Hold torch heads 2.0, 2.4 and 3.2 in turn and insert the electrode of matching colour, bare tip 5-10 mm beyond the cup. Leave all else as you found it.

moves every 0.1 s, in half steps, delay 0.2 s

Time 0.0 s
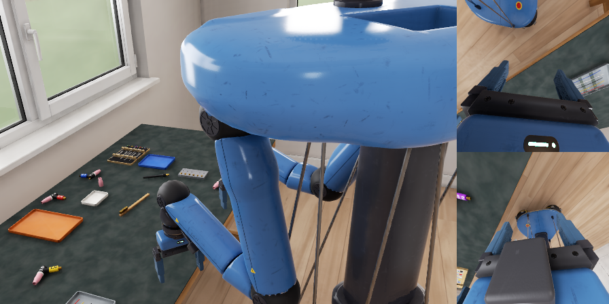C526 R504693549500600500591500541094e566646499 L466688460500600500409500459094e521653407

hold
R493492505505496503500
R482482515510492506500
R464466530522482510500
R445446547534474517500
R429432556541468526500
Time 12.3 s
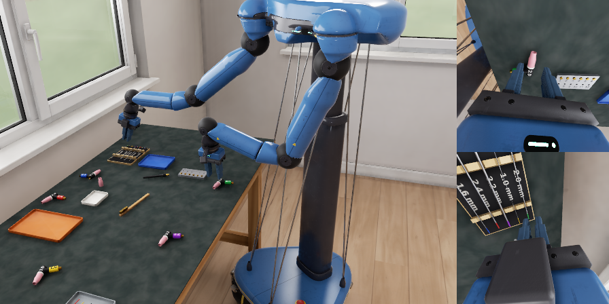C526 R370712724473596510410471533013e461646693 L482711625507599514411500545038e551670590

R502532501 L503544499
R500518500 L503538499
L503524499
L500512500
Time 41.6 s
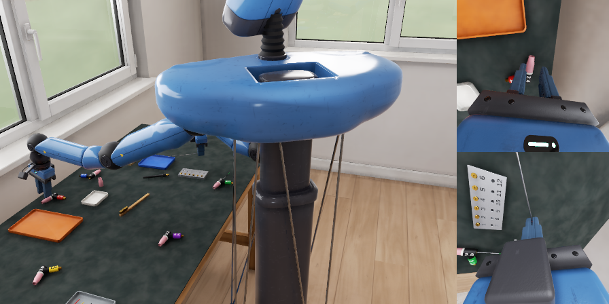C526 R465708673495596529483471594001e528673608 L315716604485598510417482553028e399656572

L500518500
hold
hold
L502498501502500501471
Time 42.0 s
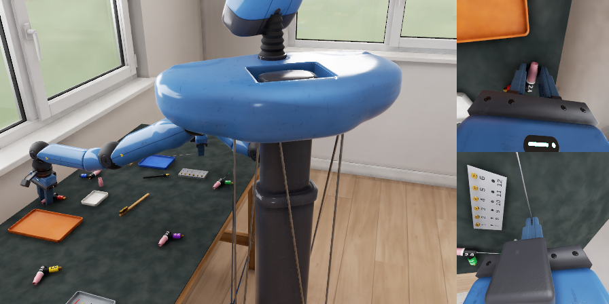C526 R465708673495596529483471594001e528673608 L315721604484598510417481553028e399656572

L502500501
hold
hold
hold
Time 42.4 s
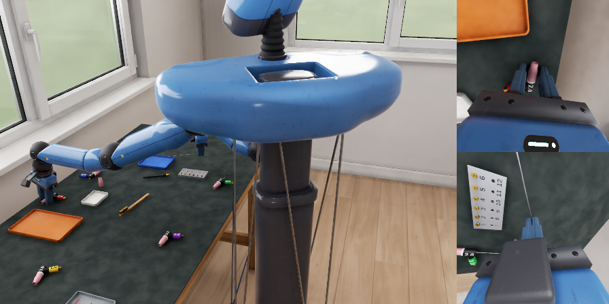C526 R465708673495596529483471594001e528673608 L315721604483598510417480552028e400657571

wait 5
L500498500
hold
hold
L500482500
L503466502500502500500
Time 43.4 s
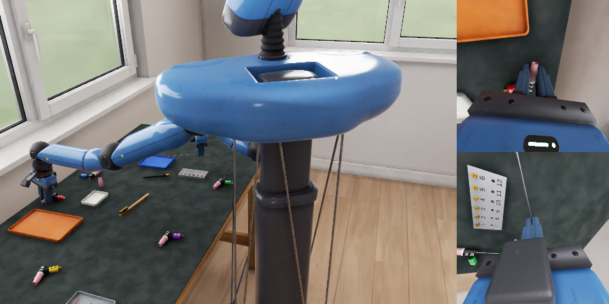C526 R464708673495596529483471594001e528673608 L315721604483598510417481553018e400657572

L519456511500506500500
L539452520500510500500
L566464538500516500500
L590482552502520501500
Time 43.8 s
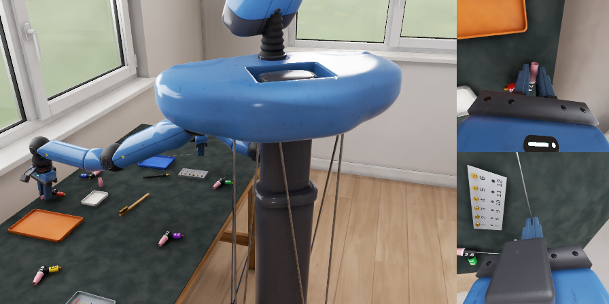C526 R464708673495596529483471594001e528673608 L318714606483598511419480555019e403662572

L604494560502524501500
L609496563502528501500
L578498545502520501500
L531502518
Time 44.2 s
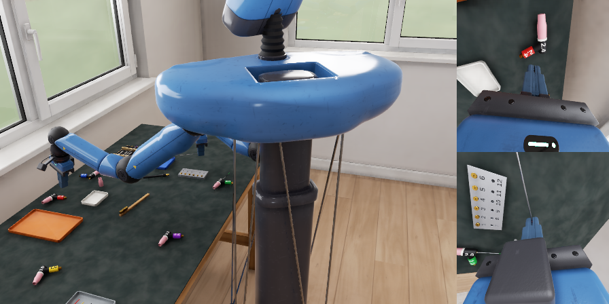C526 R465708673495596529483471594001e528673608 L337710617484598514429478567000e417676575

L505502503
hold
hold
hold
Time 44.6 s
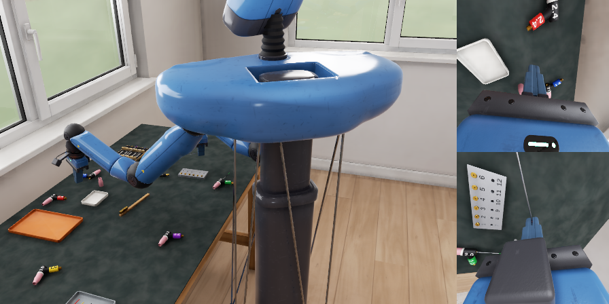C526 R465708673495596529483471594001e528673608 L344710621484597516433477571000e419678575

L486498488498494499510
L467498474498484499514
L440496456498472496500
L419496440497464494524
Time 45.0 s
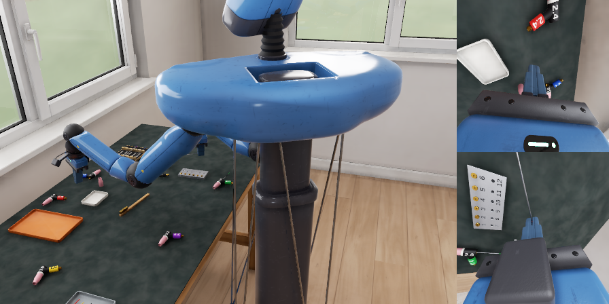C526 R465708674495596529483471594001e528673608 L342710619484598515431478569000e417677575

L412496433495460493500
L417496436497462494505
L436494451498470496500
L459496467497480498500
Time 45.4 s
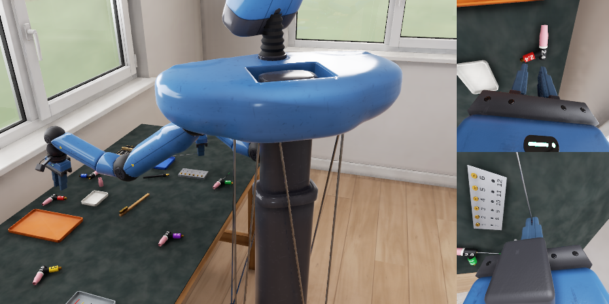C526 R464708673495596529483471594001e528673608 L325709607486599508414484548028e404663572

L479496484498490499500
hold
hold
hold
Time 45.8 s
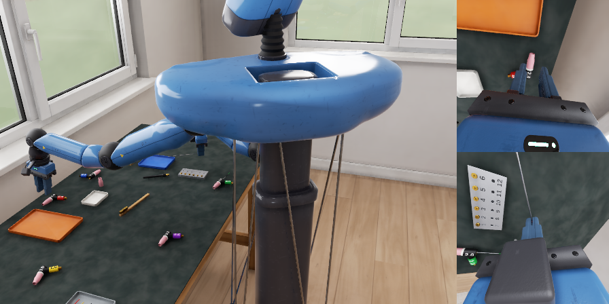C526 R465708673495596529483471594001e528673608 L317709600488599505408487537028e399656571

L500516500
L500534500
L500550500
L500554500498500499500
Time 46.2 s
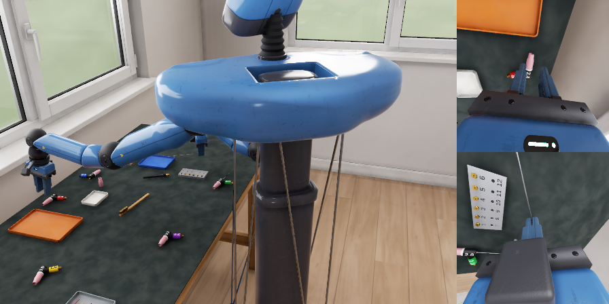C526 R465708673495596529483471594001e528673608 L317711601487599505408486537028e400657571

L500540500
L500522500
L500510500
hold
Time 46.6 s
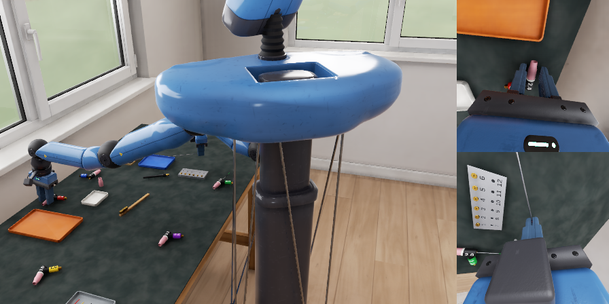C526 R464708673495596529483471594001e528673608 L317721601488599504408487537028e399655572

hold
L500498500500500500472
hold
hold
hold
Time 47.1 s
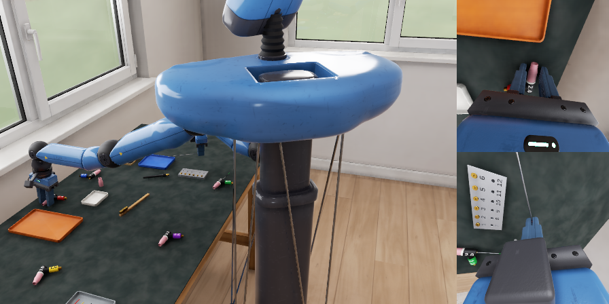C526 R465708673495596529483471594001e528673608 L317722601488599504408487537028e399655572

hold
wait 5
L501498498
hold
hold
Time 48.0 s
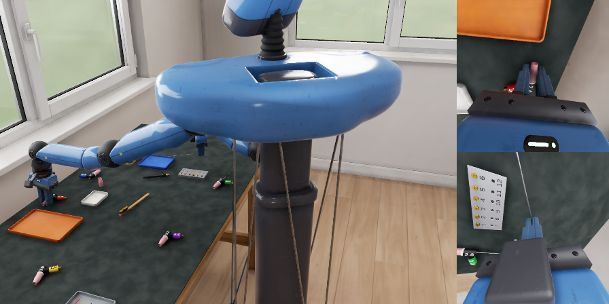C526 R464708673495596529483471594001e528673608 L317722601488599504408487537017e399655572

hold
L501484498
L503468502
L517456510502506501500
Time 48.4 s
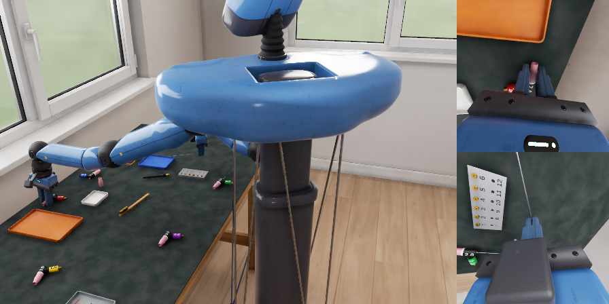C526 R464708673495596529483471594001e528673608 L317721600488599504408487537017e399656572

L538452522502512501500
L565462540501520503500
L588478555501526503500
L601492565502530504500
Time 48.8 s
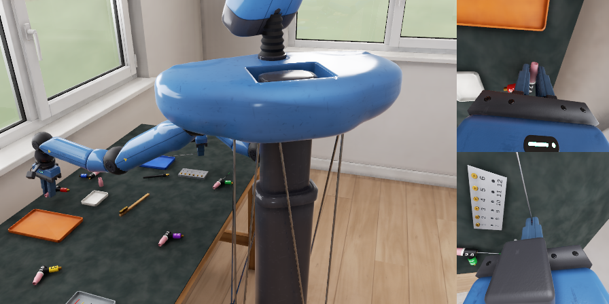C526 R464708673495596529483471594001e528673608 L324711605487599506412485545017e406665573

L606498568503532502500
L611498568503534502500
L611498568502534504500
L611498571503534502500
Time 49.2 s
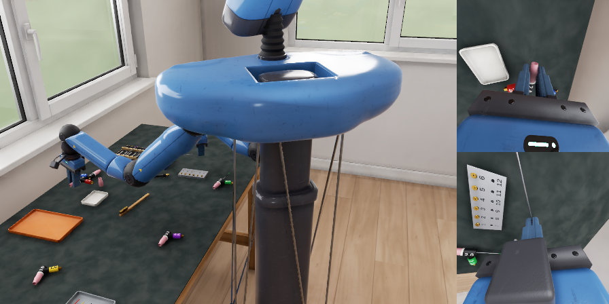C526 R465708674495596529483471594001e528673608 L347710620486598512425481564017e421679576

L611498571505534503500
L610498570505534503500
L611498568504534500500
L611496568506534501500
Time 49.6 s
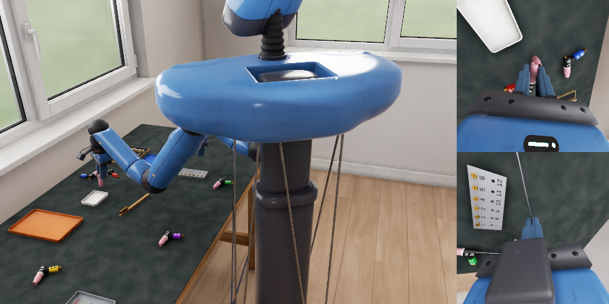C526 R465708673495596529483471594001e528673608 L371710635486597518444477580017e434687579

L612496569506534501500
L611496568506534501500
L607498566504532500500
L595498559504528500500
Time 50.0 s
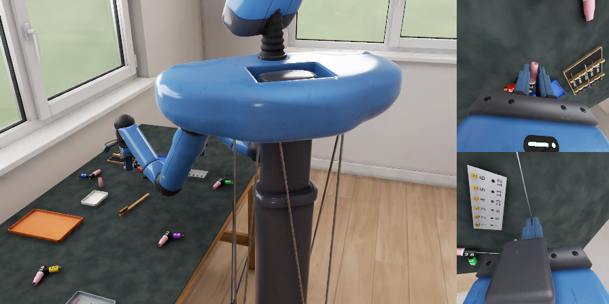C526 R465708673495596529483471594001e528673608 L395709650490596525467473590017e445691582

L579496548504522500500
L555498529503514499500
L531498514
L515498506
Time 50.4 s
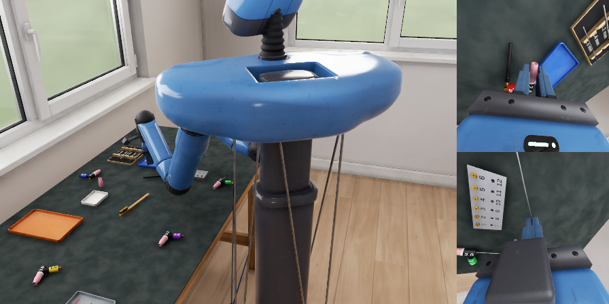C526 R465708674495596529483471594001e528673608 L412709661494596528482471594017e452692584

L508498502500502500500
hold
hold
hold
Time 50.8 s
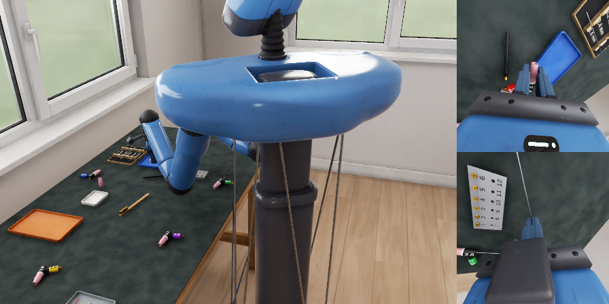C526 R465708673495596529483471594001e528673608 L415709662494596529483471594017e452692585

R499500495
R497504489
R493504484
R487504486
R481502489
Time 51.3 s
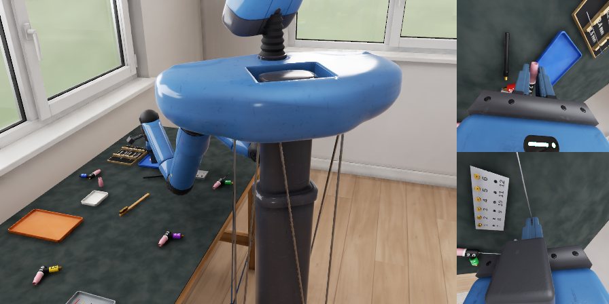C526 R464709672495596529483471594001e528673607 L414709661495596529483471594017e452692585

R478500494
R481498496
R488498497
R491498499
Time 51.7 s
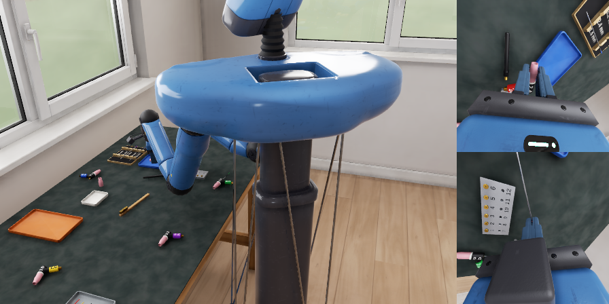C526 R460709670495596529483471594001e525671606 L414709661494596529483471594017e452692585

hold
R498498499
hold
hold
hold
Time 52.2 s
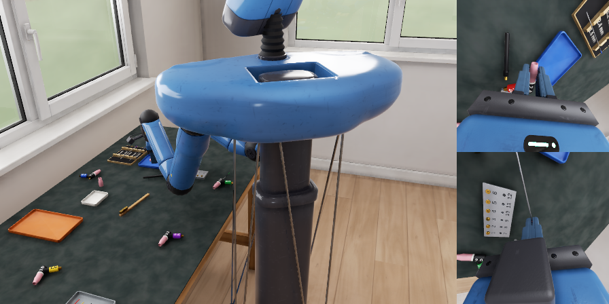C526 R458709670495596529483471594001e524670607 L414709661495596529483471594017e452692585

R495500497
R487500495500502500500
R478500494
R469498494500502500500
R463498492
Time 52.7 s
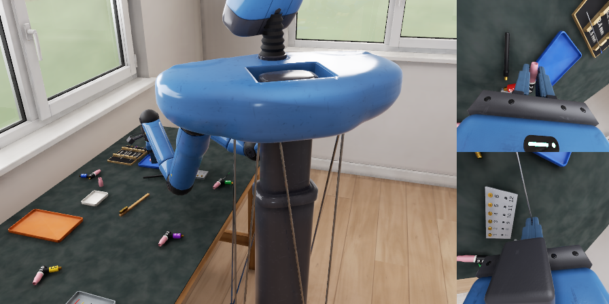C526 R455709669495596529483471594001e522668607 L414709661494596529483471594017e452692585

R459498490
R461498491
R466498494
R477498496
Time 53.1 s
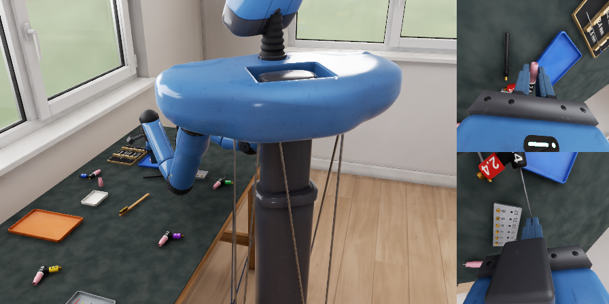C526 R447709667495596529484471594001e516661607 L414709661494596529483471594017e452692585

R486498496
hold
hold
hold
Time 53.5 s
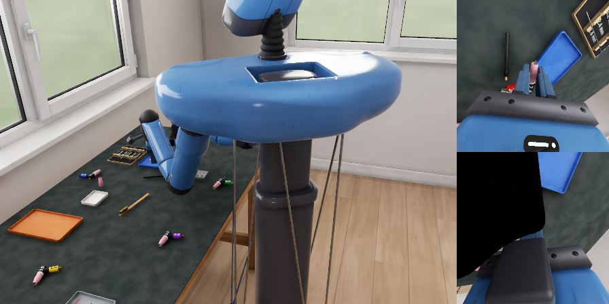C526 R444709667495596529484471594001e514657607 L414709661495596529483471594017e452692585

R500498500500500500513
hold
hold
hold
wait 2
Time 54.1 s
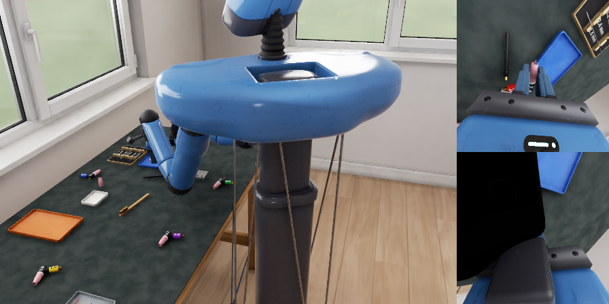C526 R443709667495596529484471594014e514657607 L414709661494596529483471594017e452692585

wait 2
R519500504
R539500509 L498500499
R566500522499504502500 L491500492500496500500
R585500537499506502500 L478498485500494500500
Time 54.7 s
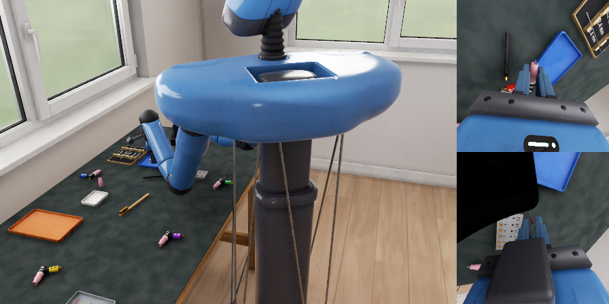C526 R447709668495596529484471594014e517661607 L414709661495596529483471594017e452692585

R594500557497510501500 L461498475498490499500
R596500569496514502500 L446500466498486499500
R593500575495516504500 L427502455496482500500
R593500575496518502500 L413502447496480500500
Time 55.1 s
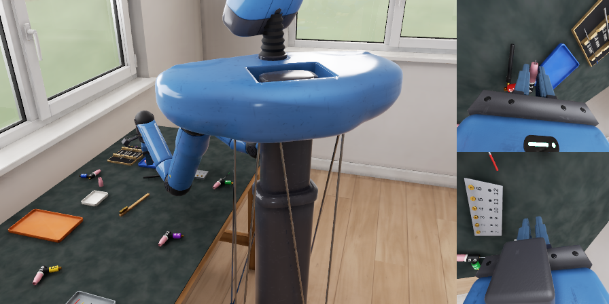C526 R467709679495596527492472596014e528670612 L406709656493596528476472593017e449692583

R588500572496516502500 L402500441497476498500
R580500565496514502500 L398500437495474497500
R561498551498512503500 L396500436494474499500
R539498532499508502500 L395500435494476499500
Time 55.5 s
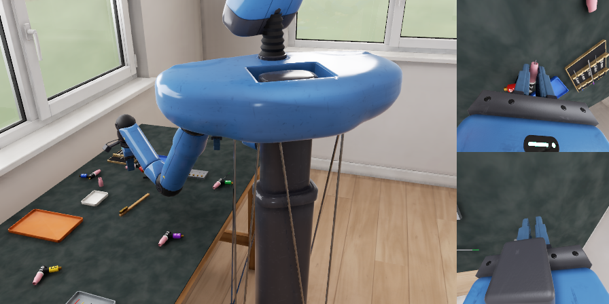C526 R486709695496597525504475597014e537670620 L385709644490597523460475588017e441690580

R519498515 L395500435494474499500
L395500435497474498500
L396500436497474498500
R501500498 L396500436497474498500
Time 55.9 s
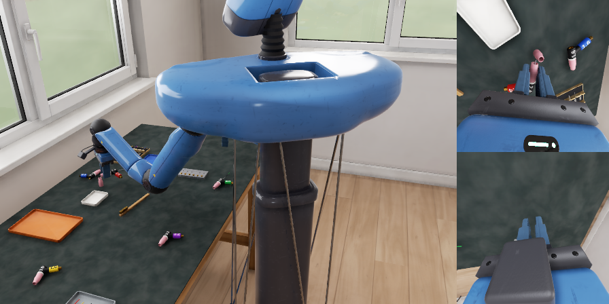C526 R491709700496597524507476597014e539670622 L362710629488598517443480580017e429684578

L396500436497474498500
L398500437495476497500
L402502441495476497500
L409508445497476498500
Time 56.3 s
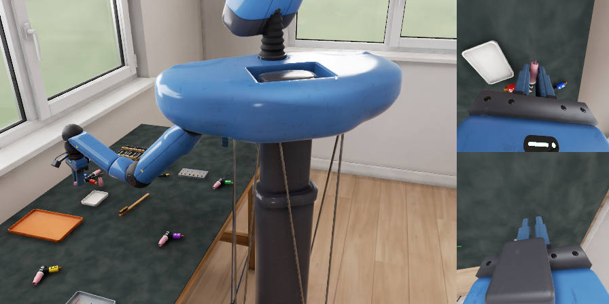C526 R492709700496597524507476597014e540670622 L339711615489599511428484568017e415675575

L423516453498480499500
L439522462498486499500
L458526473500490500500
L472528484500492500500
